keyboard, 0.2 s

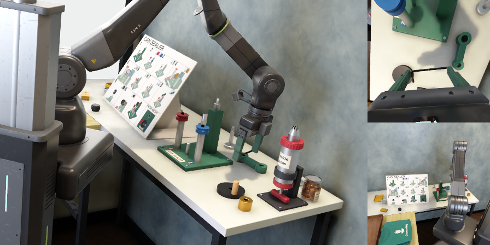R 266 554 1414, -9 99 8, 64 0 77, 93. Base. Camera 642, 5 33 94, 99 -14 0

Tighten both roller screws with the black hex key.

> d12 f8 s2 k2 q17 l5 x8
